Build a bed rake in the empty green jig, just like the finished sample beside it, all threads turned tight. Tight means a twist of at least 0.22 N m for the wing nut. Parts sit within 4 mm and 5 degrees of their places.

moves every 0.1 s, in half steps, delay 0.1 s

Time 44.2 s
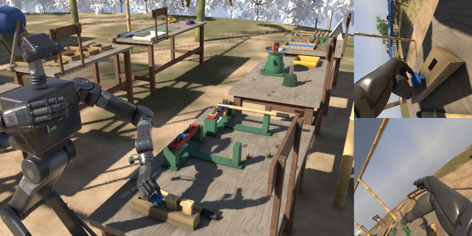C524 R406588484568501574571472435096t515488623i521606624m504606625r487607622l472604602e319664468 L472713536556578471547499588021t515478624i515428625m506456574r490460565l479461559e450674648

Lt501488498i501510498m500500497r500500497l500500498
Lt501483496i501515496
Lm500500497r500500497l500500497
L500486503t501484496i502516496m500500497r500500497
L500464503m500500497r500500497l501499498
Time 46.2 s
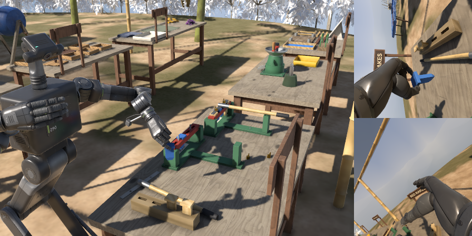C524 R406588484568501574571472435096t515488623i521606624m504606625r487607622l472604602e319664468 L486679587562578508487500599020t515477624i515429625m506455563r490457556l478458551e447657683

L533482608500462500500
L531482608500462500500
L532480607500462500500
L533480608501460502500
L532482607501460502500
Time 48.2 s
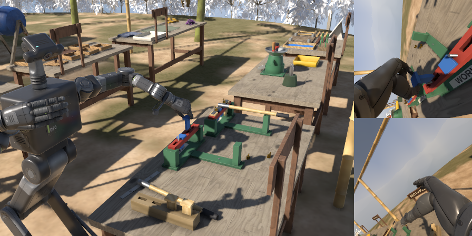C524 R406588484568501574571472435096t515488623i521606624m504606625r487607622l472604602e319664468 L507683666529578555411501546020t515477624i515429625m506455563r490457556l478458551e423640712

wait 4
L500498497
hold
L500498497
hold
hold
L498508501500500503500
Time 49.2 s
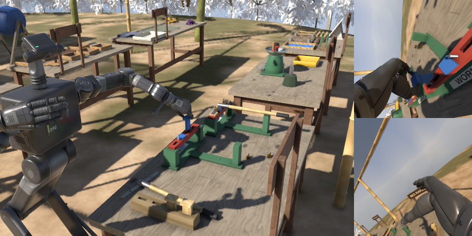C524 R406588484568501574571472435096t515488623i521606624m504606625r487607622l472604602e319664468 L508683665530578555411501547020t515477624i515429625m506455563r490457556l478458551e423640712

L497516502501502504500
L498520501
L500518500
L500518500498500501500
L500520500
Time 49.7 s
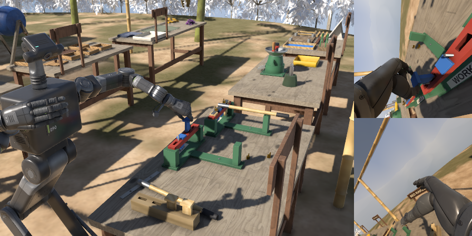C524 R406588484568501574571472435096t515488623i521606624m504606625r487607622l472604602e319664468 L507686666529578555412499547020t515477624i515429625m506455563r490457556l478458551e423641712

L500530500
L499540498
L500550500
L500554500
L499546498
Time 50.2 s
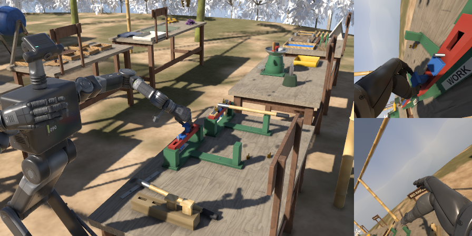C524 R406588484568501574571472435096t515488623i521606624m504606625r487607622l472604602e319664468 L507695666528579554412499547020t515477624i515429625m506455563r490457556l478458551e424642711

L499532498t500488498i501512498
L500516500t500496499i500504499
L500506500t500501500i500499500
L502500499t500501500
Lt500502500i500499500
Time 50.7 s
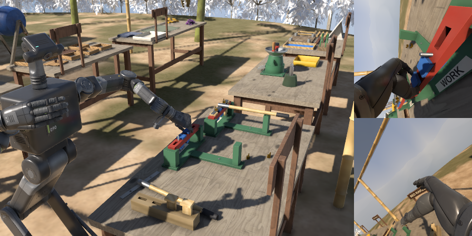C524 R406588484568501574571472435096t515488623i521606624m504606625r487607622l472604602e319664468 L507703666528579554412499547022t515478624i515427625m506455563r490457556l478458551e424645711

Lt500502500i500498500
Lt500504500i500496500
Lm500500501r500500501l500500501
Lt500503500m500501505r500500503
L499488498t500502500i500499500m500502507r500501503l501502505
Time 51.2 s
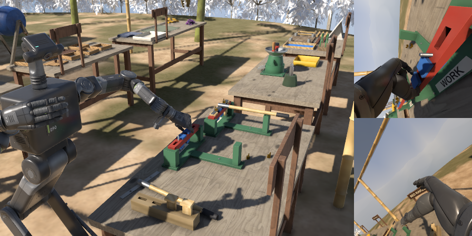C524 R406588484568501574571472435096t515488623i521606624m504606625r487607622l472604602e319664468 L507703666528579554412499547028t514482624i515424625m506455563r490457556l478458551e424645711

L499466498i500499500m500502508r500502506l500501503
L498442491500502500500m500500506r500501504l501503504
L497424480500506500500r500499504l501502503
L493426455500514500500t501501500r500500502l501500504e508488497
L488444426502524499500m500500501r500500502l500500502e517498489
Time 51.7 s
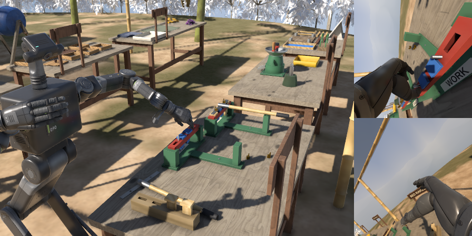C524 R406588484568501574571472435096t515488623i521606624m504606625r487607622l472604602e319664468 L507693664529579554413499549030t514484624i515422625m506456573r490459563l479462557e424642711

L484468404502532499500l500499501
L481486394499536498500r500501501
L481494394499536498500r500501501
L482496392499536498500
L482498392500536497500r500500501
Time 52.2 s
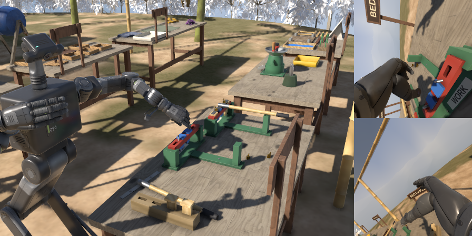C524 R406588484568501574571472435096t515488623i521606624m504606625r487607622l472604602e319664468 L503685640544578544429500570030t515484624i515422625m506456574r490460565l478461559e430646706

L481498394500536497500
L482498395500536500500
L482498395500536500500
L483496394499536498500
L482498395499536498500
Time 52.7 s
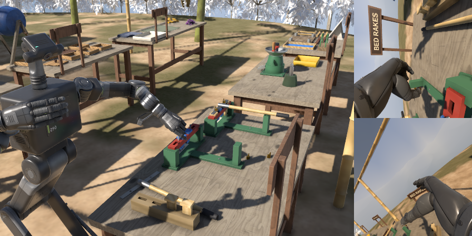C524 R406588484568501574571472435096t515488623i521606624m504606625r487607622l472604602e319664468 L500684612556578529454500589030t515484624i515422625m506456574r490460566l478461559e440654695

L482496395499534498500e535514440
L481496394499536498500
L483496394499536498500
L483498394499536498500
L483496397499536498500
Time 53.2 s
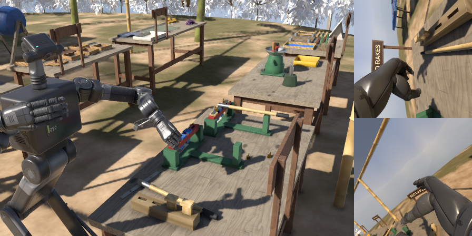C524 R406588484568501574571472435096t515488623i521606624m504606625r487607622l472604602e319664468 L495683581564577508487501599030t515484624i515422625m506456574r490460566l478461559e450659675

L483496397499536498500
L483496397499536498500
L483498397499536498500
L483496397499536498500
L483496397499536498500
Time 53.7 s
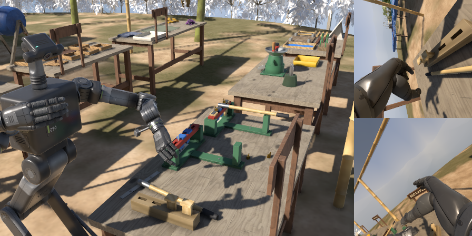C524 R406588484568501574571472435096t515488623i521606624m504606625r487607622l472604602e319664468 L491683556564576489516501599030t515484624i515422625m506456574r490460566l478461559e455660660

L484506401499534498500
L487522409499532498500
L490544429499526498500
L492558458499516498500
L495560481500508500500
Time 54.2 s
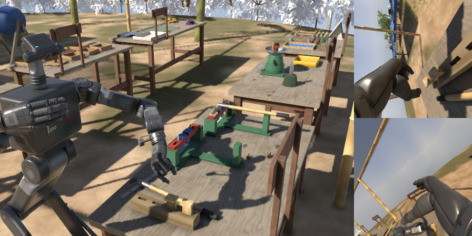C524 R406588483568501574571472435096t515488623i521606624m504606625r487607622l472604602e319664468 L488687530559575472543500590030t515484624i515422625m506456574r490460566l478461559e456660640

L496548495498504501500
L498526501
L498514504e500502503
L500506503
hold
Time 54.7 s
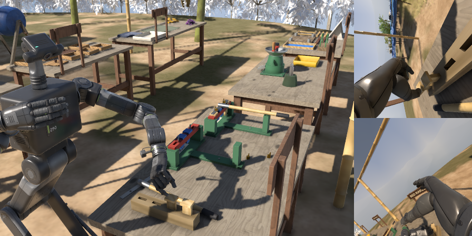C524 R406588484568501574571472435096t515488623i521606624m504606625r487607622l472604602e319664468 L487698527558575469547501588030t515484624i515422625m506456574r490460566l478461559e454665638

hold
L500496503
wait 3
L499498506
hold
hold
L498496504
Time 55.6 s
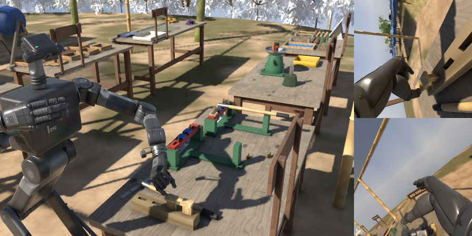C524 R406588484568501574571472435096t515488623i521606624m504606625r487607622l472604602e319664468 L488699528558575469546501589030t515484624i515422625m506456574r490460566l478461559e454664639

hold
hold
L500520503502500499500
L500540503t500497500i501502500
L500546503t500492500i501508500
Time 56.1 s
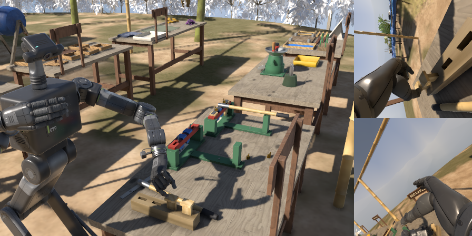C524 R406588484568501574571472435096t515488623i521606624m504606625r487607622l472604602e319664468 L487701528558575469547500589030t515484624i515422625m506456574r490460566l478461559e454665639

L501534504t500498500i500502500
L500518503t500493499i500507499m500500498r500500498l500500499
Lt500498500i500503500m499500500r500501500l501500500
Lt500501501i500500501m500500501
Lt500496500i500504500m500500501
Lt501489498i501511498m500500497r500500497l500500498
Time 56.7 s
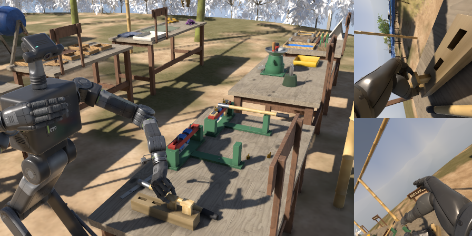C524 R406588484568501574571472435096t515488623i521606624m504606625r487607622l472604602e319664468 L488707528558575469546500589022t515479624i515428625m506456574r490461566l479461559e453668638

Lt501482496i502518496
Lm500500497r500500497l501500497
L500486503t501483496i502517496m500500497r500500497
L500464503t501482496m500500497r500500497l501500498
L500434503m500500497r500500497l500500498
L499412506m500500497r500500497l500500498
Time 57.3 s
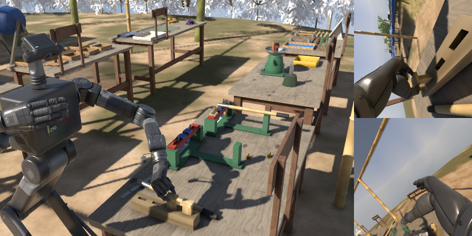C524 R406588484568501574571472435096t515488623i521606624m504606625r487607622l472604602e319664468 L488705528558575470546500589020t515478624i515430625m506456569r490461561l479461555e453667638

L502402516500496500500
L504404535500490500500m500500497r500499498l500499498
L509420561500482500500
L515444587500474500500
L520466604500470500500m500499498r500499499l500499499
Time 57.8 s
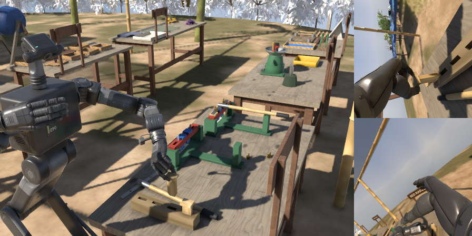C524 R406588483568501574571472435096t515488623i521606624m504606625r487607622l472604602e319664468 L489683535560575473540500591019t515477624i515430625m506456564r490460558l479460552e457658644

L519478609500468500500
L520482611500466500500e489488584
L519484609500466500500r499499499l500499499
L520484611500466500500
L520484611500468500500
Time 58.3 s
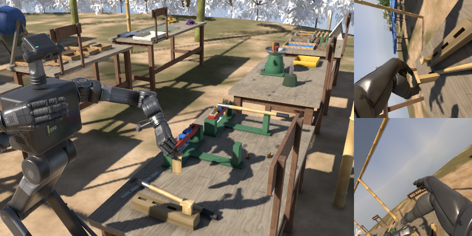C524 R406588484568501574571472435096t515488623i521606624m504606625r487607622l472604602e319664468 L494677562566575491513500599020t515477624i515430625m506455562r490459557l478458551e455655665

L520482611500468500500r500498499
L521482608501468502500
L522484610501466502500
L522484610502466499500
L522484610502466499500
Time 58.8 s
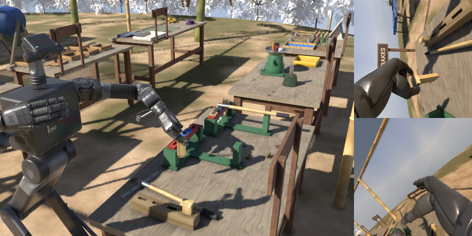C524 R406588484568501574571472435096t515488623i521606624m504606625r487607622l472604602e319664468 L499673591565575510485501599020t515477624i515430625m506455562r490457555l478458551e448652684

L522484610500466500500
L522484607501468502500
L522482610501468502500
L523484608500466500500
L523484608500466500500
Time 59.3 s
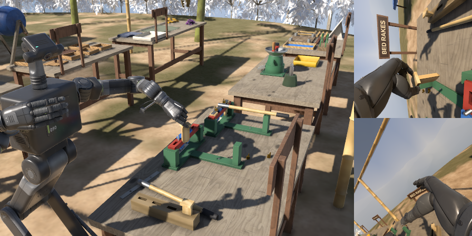C524 R406588484568501574571472435096t515488623i521606624m504606625r487607622l472604602e319664468 L504669619559575528457500590020t515477624i515430625m506455562r490457555l478458551e438646699

L523484608500466500500
L522482610500466500500
L523484608502468499500
L523484608503468500500
L523484608501468502500
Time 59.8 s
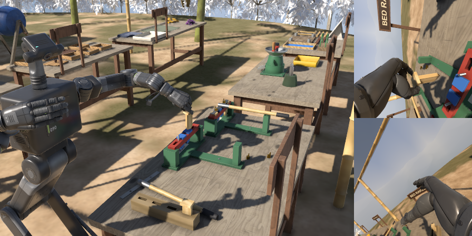C524 R406588484568501574571472435096t515488623i521606624m504606625r487607622l472604602e319664468 L509666648549575544432501574020t515477624i515430625m506455562r490457555l478458551e428640709

L523484608500466500500
L523496601500468500500
L520514591500472500500
L516534569500478500500
L512552544502486499500
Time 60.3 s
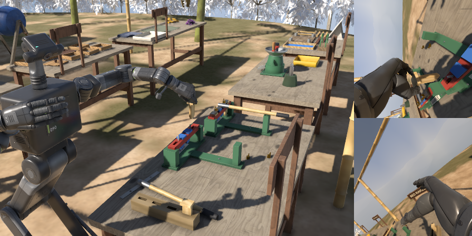C524 R406588484568501574571472435096t515488623i521606624m504606625r487607622l472604602e319664468 L514664675534576556415500552020t515477624i515430625m506455562r490457555l478458551e421635714

L506556524
L501548507
L500530500
L500516497
L502506499
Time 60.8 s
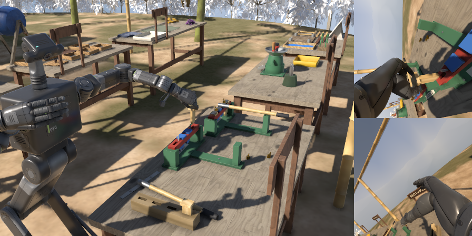C524 R406588484568501574571472435096t515488623i521606624m504606625r487607622l472604602e319664468 L515676681531575558412500547020t515477624i515430625m506455562r490457555l478458551e419635715

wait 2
L499498498
hold
L499500498
L498508497
L496516495500498497500
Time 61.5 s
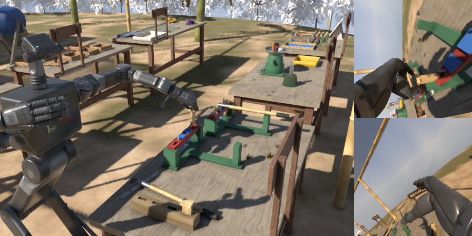C524 R406588484568501574571472435096t515488623i521606624m504606625r487607622l472604602e319664468 L515677681531575558412500547020t515477624i515430625m506455562r490457555l478458551e419635715

L499520496
L500522497
L500524500
L500528500
L499542498
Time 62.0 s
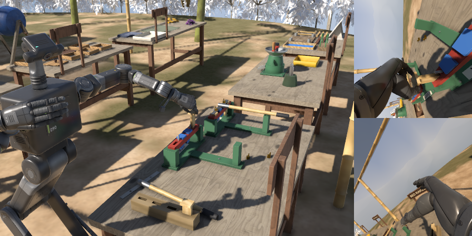C524 R406588484568501574571472435096t515488623i521606624m504606625r487607622l472604602e319664468 L515683681531575558411501546020t515477624i515430625m506455562r490457555l478458551e419636715

L500558497
L500568500
L500568500
L500556500
L500538500t502487497i502513497
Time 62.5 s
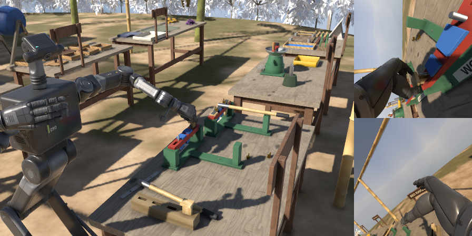C524 R406588484568501574571472435096t515488623i521606624m504606625r487607622l472604602e319664468 L515697681531575558411501546020t515477624i515430625m506455562r490457555l478458551e421639713

L499520498t501496499i501504499
L499508498t500501500i500499500
Lt500501500i500499500
Lt500502500i500499500
Lt500502500i500498500
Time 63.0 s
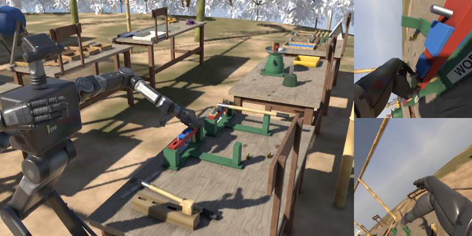C524 R406588484568501574571472435096t515488623i521606624m504606625r487607622l472604602e319664468 L515703681532575558411501546023t515479624i515428626m506455562r490457555l478458551e422641713

Lt500505500i500494500m500500502r500501501l500501501
Lm500501506r500501502l501503503
Lm500502507r500501505l501502505
Lm500501507r500501504l500501503
L502498496m500500506r500501506l500499504
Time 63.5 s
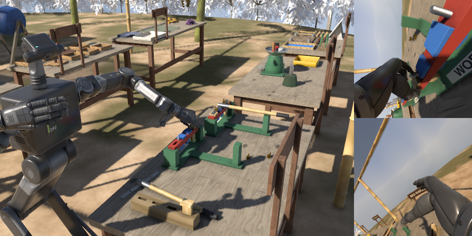C524 R406588484568501574571472435096t515488623i521606624m504606625r487607622l472604602e319664468 L515703681531575558411501546030t515484624i515422626m506457568r490458558l479460554e422641713

Lr500501505l500500503
L500500497r500501504
Lr500500502l500500501
Lr500500501l501500501
hold
L500486500
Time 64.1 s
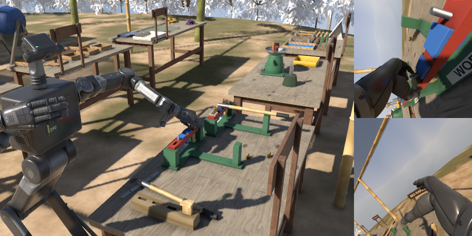C524 R406588484568501574571472435096t515488623i521606624m504606625r487607622l472604602e319664468 L515703680531575558411501546030t515484624i515422626m506457574r490460566l479460558e422641713

L500464500l500501501
L499438488500504500500
L498420471500508500500
L495424445500514500500
L492446415500524500500e517498492
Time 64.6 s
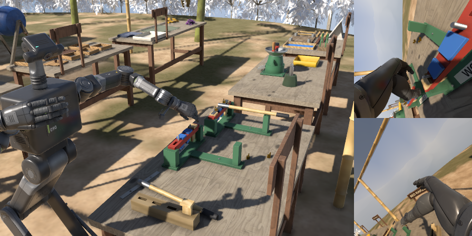C524 R406588484568501574571472435096t515488623i521606624m504606625r487607622l472604602e319664468 L515690677534575557413501549030t515484624i515422626m506457574r490460566l479461559e421639714

L489472392500530500500e525510483
L490486386502532499500
L487498386500532500500
L489498385500534500500
L488498383500534500500
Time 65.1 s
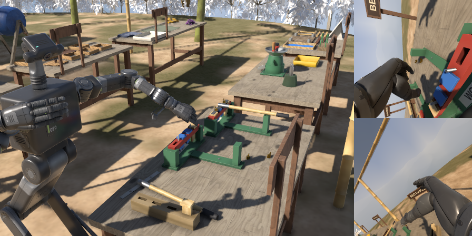C524 R406588484568501574571472435096t515488623i521606624m504606625r487607622l472604602e319664468 L513685649548574547429501570030t515484624i515422626m506457574r490460566l479461559e427642709

L489496385500534500500
L488496387500532500500
L488496387499532498500
L487498386499534498500
L488498387500534500500
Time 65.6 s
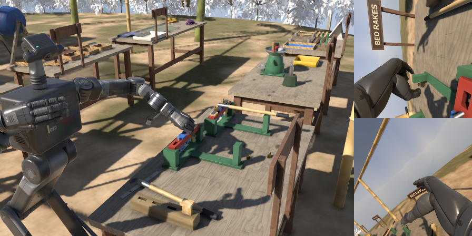C524 R406588484568501574571472435096t515488623i521606624m504606625r487607622l472604602e319664468 L511684619560574531452501588030t515484624i515422626m506457574r490460566l479461559e438649698

L490496386500534500500
L490496386500534500500e539512437
L490498389499532498500e535508437
L488496387499532498500
L488496390500534500500
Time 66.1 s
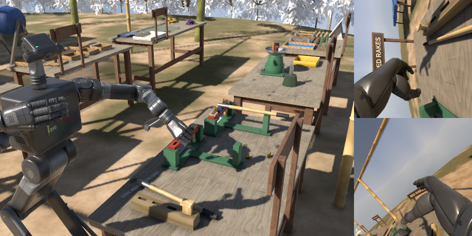C524 R406588484568501574571472435096t515488623i521606624m504606625r487607622l472604602e319664468 L508684590567573513480501598030t515484624i515422626m506457574r490460566l479461559e448654683

L488496387500534500500
L490496389499534498500
L490496389499532498500
L491496391499532498500
L490496389500534500500
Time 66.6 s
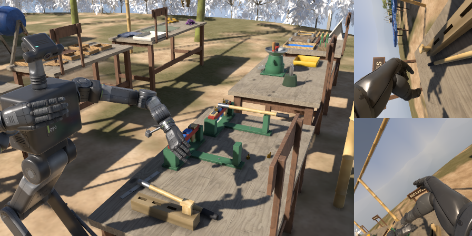C524 R406588484568501574571472435096t515488623i521606624m504606625r487607622l472604602e319664468 L506683560568573494509501600030t515484624i515422626m506457574r490460566l479461559e455655663

L490496389500534500500
L490494389499534498500
L491504393499532498500
L491516398499530498500
L492540418499526498500
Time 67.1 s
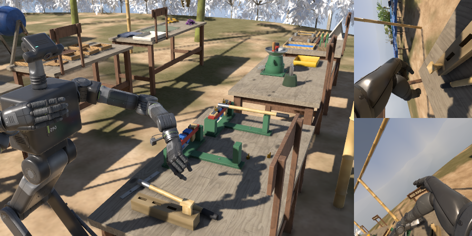C524 R406588483568501574571472435096t515488623i521606624m504606625r487607622l472604602e319664468 L504684530563573475537500593030t515484624i515422626m506457574r490460566l479461559e458654639

L494558446499518498500
L497564477e487524467
L499550493
L500532503500502500500
L498516504
